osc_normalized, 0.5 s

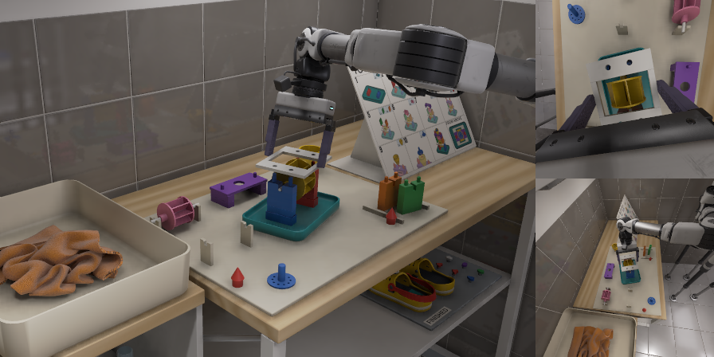R 717 207 143, -5 34 -94, 99 16 0, 107. Base. Camera 27 1183 590, 57 -73 -38, -78 -62 2

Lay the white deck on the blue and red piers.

[0.000, 0.002, -0.072, 0.000, 0.000, 0.000, -0.84, 0.000, 0.000, 0.000]
